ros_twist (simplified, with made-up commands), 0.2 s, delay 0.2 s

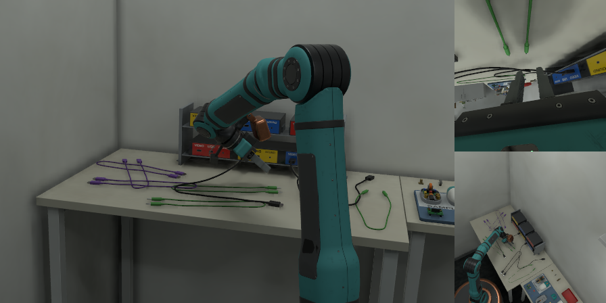R 638 243 74, 34 -69 -64, 90 44 0, 24. Camera -1082 0 565, 95 20 -25, 21 -98 4

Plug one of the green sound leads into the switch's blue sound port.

twist: {linear: {x: 0.009, y: -0.013, z: -0.072}, angular: {x: 0.00, y: 0.00, z: 0.00}}
gripper: {position: 0.024}
